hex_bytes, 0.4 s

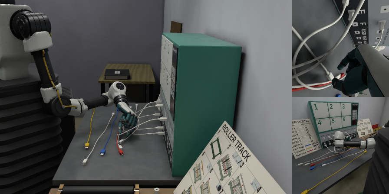R -85 526 1201, -28 75 -60, 91 0 -42, 11, tips 15 28 124, 15 66 125, 6 43 74, -10 40 66, -21 39 59. Base. Camera 1386, 1 28 96, 100 -2 0

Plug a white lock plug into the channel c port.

7F87F388482580281DE1F8008008008017ED7FE800800800800800800800800800800800800
